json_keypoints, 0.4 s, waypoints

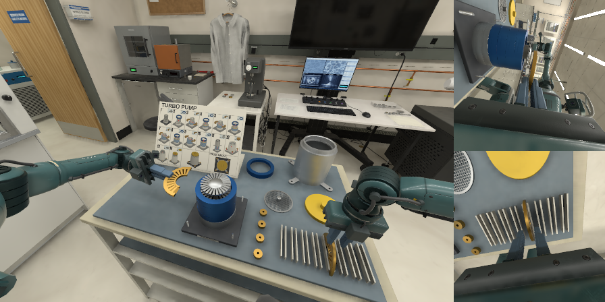R 413 -220 92, 1 1 -100, -8 -100 -2, 21. L 468 272 182, -21 -98 -3, -7 -2 100, 6. Base. Head 11 34. Camera 116 18 547, 81 16 -57, 20 -98 0
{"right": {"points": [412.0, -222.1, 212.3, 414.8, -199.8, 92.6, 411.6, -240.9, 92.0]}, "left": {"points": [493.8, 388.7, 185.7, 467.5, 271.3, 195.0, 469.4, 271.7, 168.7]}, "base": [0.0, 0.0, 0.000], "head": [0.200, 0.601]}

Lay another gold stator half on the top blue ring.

{"right": {"points": [411.3, -221.9, 211.9, 414.5, -200.0, 92.2, 411.3, -241.2, 91.7]}, "left": {"points": [517.9, 358.8, 165.2, 492.3, 241.5, 174.4, 492.5, 241.6, 154.4]}, "base": [0.0, -0.3, -0.001]}
